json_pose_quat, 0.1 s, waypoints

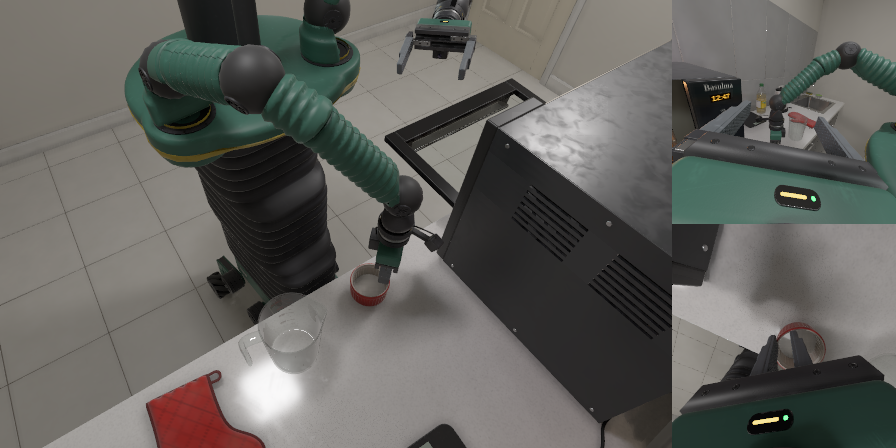R 535 -20 58, 0 0 -100, 58 -82 0, 23. L 377 206 398, 51 -86 -7, -86 -50 -13, 110. Camera 823 -428 871, -45 40 -80, 64 76 2
{"right": {"position": [0.535, -0.020, 0.058], "rotation": [0.001, -0.953, -0.304, 0.000], "gripper": 0.023}, "left": {"position": [0.377, 0.206, 0.398], "rotation": [0.296, 0.611, -0.402, 0.615], "gripper": 0.110}}

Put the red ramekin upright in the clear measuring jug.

{"right": {"position": [0.534, -0.021, 0.053], "rotation": [0.001, -0.953, -0.304, -0.001]}, "left": {"position": [0.378, 0.206, 0.398], "rotation": [0.296, 0.611, -0.402, 0.614]}}
